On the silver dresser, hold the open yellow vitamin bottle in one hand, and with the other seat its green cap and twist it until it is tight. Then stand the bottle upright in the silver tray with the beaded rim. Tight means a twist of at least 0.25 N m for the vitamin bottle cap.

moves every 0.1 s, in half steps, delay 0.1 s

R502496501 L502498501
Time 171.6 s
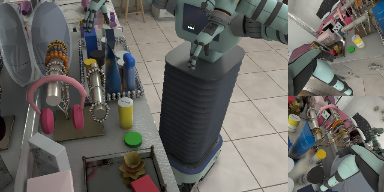C539 R458602483500600500436500423081t513490603i518589604m503590605e451579569 L545601424500600500564500577081t513510603i518411604m503411605e628576418

R508496498497502501500t500501500i500497501m500499500
R521494491496506500500t500511503i500493502m500496501
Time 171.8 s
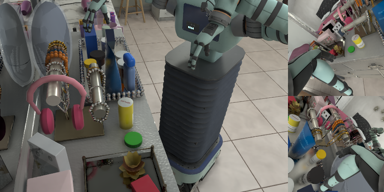C539 R458601482500600500436500423081t513490603i518589604m503590605e451579569 L545601424500600500564500577081t513510603i518411604m503411605e628576418

R539490481493512501500t500502501i500498501m500497500
R555486472488516500500t500509502i500496501m500498500 L503496502
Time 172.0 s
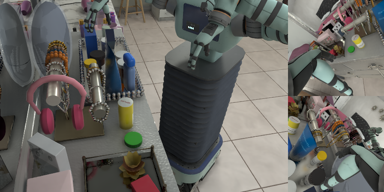C539 R461601481500600498434499425079t513494605i518585606m503588606e451579568 L545601424500600500564500577081t513510603i518411604m503411605e628576418

R567484462483520502500t501520502i500489502m500495500
R577484454480524503500t500502500i500499500m500499500
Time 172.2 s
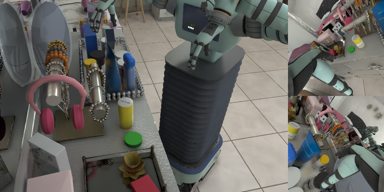C539 R467600477499600493429494430076t512497605i518584606m503586606e452578563 L545601424500600500564500577081t513510603i518411604m503411605e628576418

R574490450477524501500t500509501i500494501m500496500
R567500446472522500500t500487497i500507498m500501499e522480425
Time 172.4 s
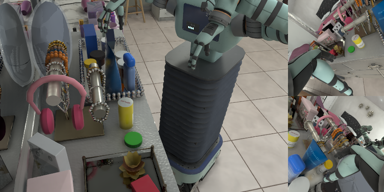C539 R476598471497599485422488438065t513505607i518579607m503584606e453575555 L545601424500600500564500577081t513510603i518411604m503411605e628576418

R556510447471520502500t500490498m500501500e525474436
R548516447469518501500e527476440
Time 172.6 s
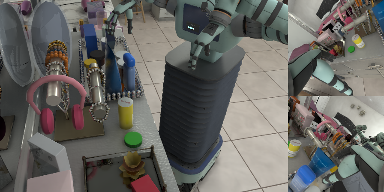C539 R482599464495597475417482447068t513501606i518581606m503584605e455573546 L545601424500600500564500577081t513510603i518411604m503411605e628576418

R542520446468518500500e531482437
R538524446469516503500e538470441
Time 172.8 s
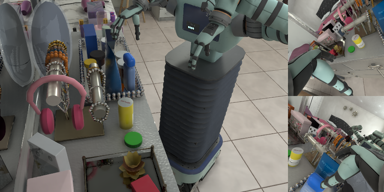C539 R487601458492593464414475455078t513495605i518585605m503585605e458570540 L545601424500600500564500577081t513510603i518411604m503411605e628576418

R538524446469516503500e552454440
R538524446468516500500e570442438
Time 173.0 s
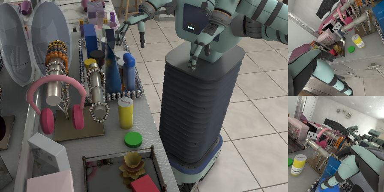C539 R491604451488588454412469464079t513494604i518585605m503585606e463566533 L545601424500600500564500577081t513510603i518411604m503411605e628576418

R538524446468516500500e581446434
R537524447469516501500e590458431
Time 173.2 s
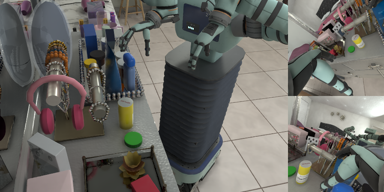C539 R495607444485582444410465474079t513494604i518585605m503585606e470560526 L545601424500600500564500577081t513510603i518411604m503411605e628576418

R530524451468516500500e587480432
R523522456469518498500e577500438
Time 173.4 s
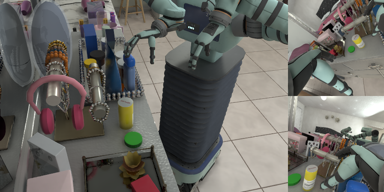C539 R499610437481575436409462484079t513494604i518585605m503585606e481554518 L545601424500600500564500577081t513510603i518411604m503411605e628576418

R513520461471518495500e565510447
R504520468471518490500e548522456
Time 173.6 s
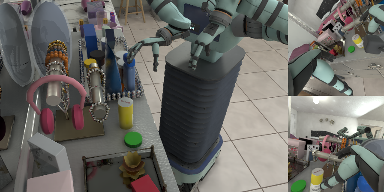C539 R501613432476567429408462494079t513494604i518585605m503585606e489554511 L545601424500600500564500577081t513510603i518411604m503411605e628576418

R498518476472518489500e536524465
R490516481474520485500e525524473
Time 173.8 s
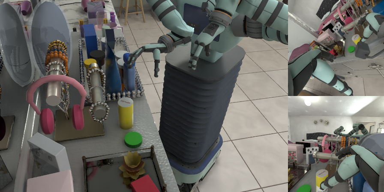C539 R501615428474560424406465505079t513494604i518585605m503585606e495556506 L545601424500600500564500577081t513510603i518411604m503411605e628576418

R484514484475520483500e516522479
R478512490475518483500e509520484
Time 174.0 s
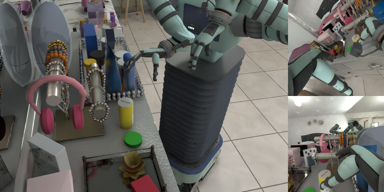C539 R500617425471554421405472516079t513494604i518585605m503585606e498558504 L545601424500600500564500577081t513510603i518411604m503411605e628576418

R474512492476516482500e504518489
R474510492476516482500e503516490
